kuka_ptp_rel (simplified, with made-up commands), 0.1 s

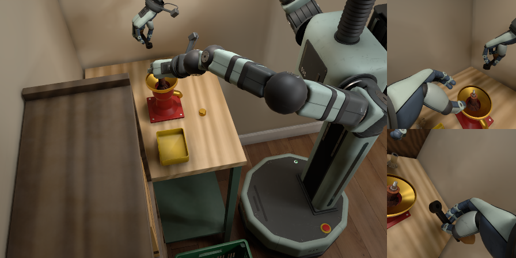R joints 147 27 -1 85 2 -26 -36, 604 -340 1037, 0 0 -100, 98 21 0, 8, tips 12 28 105, 20 49 105, 4 49 105, -8 36 47. L joints 122 8 65 86 27 -2 5, 561 -140 1063, -10 -63 -77, -99 15 0, 40, tips 13 -13 105, 20 -65 105, 5 -66 105, -9 -34 56. Torso joints 700. Base. Camera 623 716 1833, -11 -61 -78, -98 20 -2

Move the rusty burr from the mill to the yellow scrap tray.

R: PTP_REL {A1 0.04, A2 -0.05, A3 0.02, A4 0.06, A5 0.03, A6 0.03, A7 0.03}
R: GRIP(0.0)
L: PTP_REL {A1 -1.35, A2 -3.42, A3 -0.71, A4 -4.34, A5 -0.55, A6 -1.47, A7 -1.24}
L: GRIP(39.7)
